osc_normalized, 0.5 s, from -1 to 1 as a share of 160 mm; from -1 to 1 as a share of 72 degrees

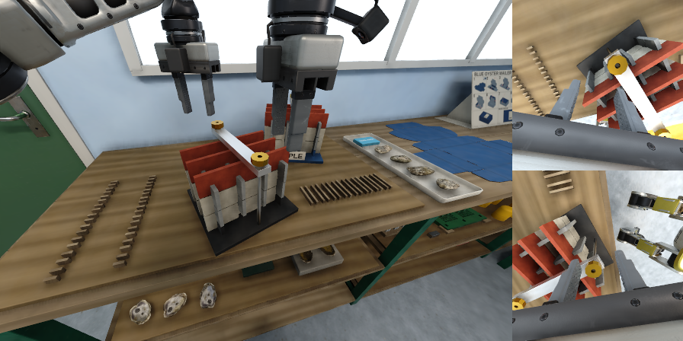R 382 10 1104, 0 1 -100, -90 -43 0, 50. L 501 211 1102, 0 0 -100, -13 -99 0, 50. Base. Head 10 36. Camera 127 14 1214, 80 14 -58, 17 -99 0

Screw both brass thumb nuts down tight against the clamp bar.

[0.004, -0.189, 0.030, 0.000, 0.000, 0.000, 0.09, -0.138, 0.121, 0.034, 0.001, -0.003, -0.001, 0.09, 0.000, 0.000, 0.000, 0.000, 0.000]
